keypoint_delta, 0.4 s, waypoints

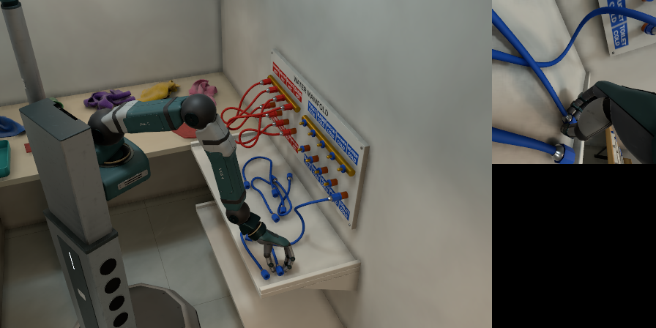R 105 1249 1134, 11 90 -43, 99 -5 15, 20, tips 15 26 125, 21 62 125, 4 62 126. Base. Camera 2046, 0 59 81, 100 0 0

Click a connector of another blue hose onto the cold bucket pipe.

R499501501520498500484500496t500533492i500485498m501486496 B500500500
